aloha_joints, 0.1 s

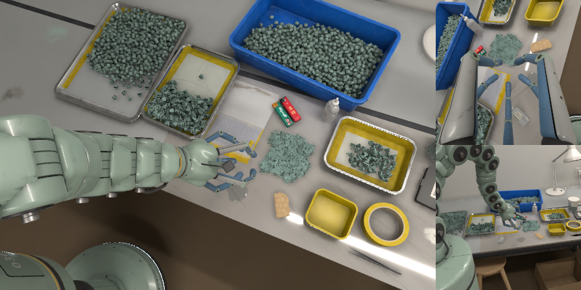R joints 20 19 18 27 17 -11 146, 532 -365 95, 46 -46 -76, -56 52 -65, 49, tips 0 -31 191, 30 -10 191, 18 25 191, -18 25 192, -29 -10 192. Torso joints 187. Camera 307 -460 808, 32 22 -92, 39 -92 -8
[0.345, 0.335, 0.319, 0.475, 0.304, -0.197, 2.556, 0.27, 0.000, -0.031, 0.191, 0.030, -0.010, 0.191, 0.018, 0.025, 0.191, -0.018, 0.025, 0.192, -0.029, -0.010, 0.192, 0.187]

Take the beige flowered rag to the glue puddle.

[0.385, 0.334, 0.359, 0.484, 0.321, -0.226, 2.540, 0.27, 0.000, -0.031, 0.191, 0.030, -0.009, 0.191, 0.018, 0.025, 0.191, -0.018, 0.025, 0.192, -0.030, -0.009, 0.192, 0.187]
